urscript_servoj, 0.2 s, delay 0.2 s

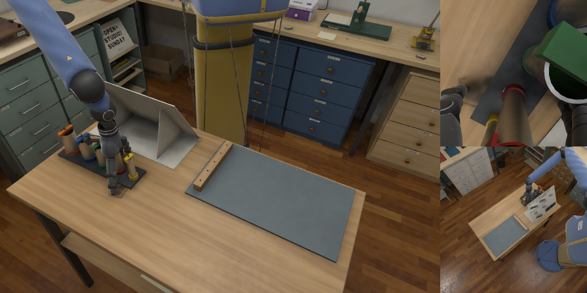R joints 74 77 -110 107 -57 -14 -48, 521 -593 24, 1 -2 -100, -96 27 -1, 152, tips 0 -92 177, 15 90 178, -15 90 178. Torso joints 932. Base. Camera 1317 -474 853, -68 22 -70, 28 96 3
servoj([1.2832, 1.3495, -1.9126, 1.8633, -0.9878, -0.2519, -0.8437])
rq_move(0)
set_thumb([0.000, -0.092, 0.177])
set_index([0.015, 0.090, 0.178])
set_middle([-0.015, 0.090, 0.178])
set_torso([0.932])
set_base([0.000, 0.000, 0.0000])

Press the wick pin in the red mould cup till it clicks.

servoj([1.2794, 1.3450, -1.9139, 1.8588, -0.9872, -0.2516, -0.8438])
set_index([0.015, 0.089, 0.178])
set_middle([-0.015, 0.091, 0.179])
set_torso([0.931])
set_base([0.000, 0.000, -0.0001])
